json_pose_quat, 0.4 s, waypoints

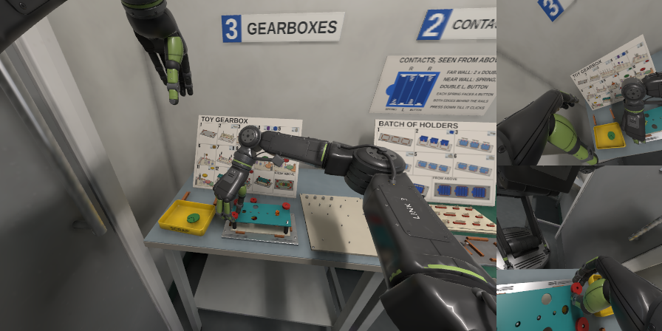R 471 -166 62, -2 -2 -100, -39 92 -1, 16, tips 14 31 124, 24 62 125, 7 63 125, -10 43 56, -22 42 50. L 523 -83 390, -1 0 -100, -94 34 1, 96, tips 15 12 123, 21 -106 124, 4 -106 125, -13 -107 121, -28 -104 102. Base. Camera 105 -41 444, 79 -37 -50, -42 -91 0
{"right": {"position": [0.471, -0.166, 0.062], "rotation": [0.012, 0.200, -0.980, 0.009], "gripper": 0.016, "thumb": [0.014, 0.031, 0.124], "index": [0.024, 0.062, 0.125], "middle": [0.007, 0.063, 0.125], "ring": [-0.010, 0.043, 0.056], "little": [-0.022, 0.042, 0.050]}, "left": {"position": [0.523, -0.083, 0.390], "rotation": [0.005, 0.576, -0.817, -0.002], "gripper": 0.096, "thumb": [0.015, 0.012, 0.123], "index": [0.021, -0.106, 0.124], "middle": [0.004, -0.106, 0.125], "ring": [-0.013, -0.107, 0.121], "little": [-0.028, -0.104, 0.102]}, "base": [0.000, 0.000, 0.000]}

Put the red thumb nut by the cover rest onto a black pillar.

{"right": {"position": [0.470, -0.165, 0.062], "rotation": [0.011, -0.196, -0.980, 0.010], "gripper": 0.002, "thumb": [0.017, 0.049, 0.118], "index": [0.023, 0.054, 0.122], "middle": [0.006, 0.053, 0.121]}, "left": {"ring": [-0.013, -0.106, 0.121], "little": [-0.028, -0.103, 0.103]}}
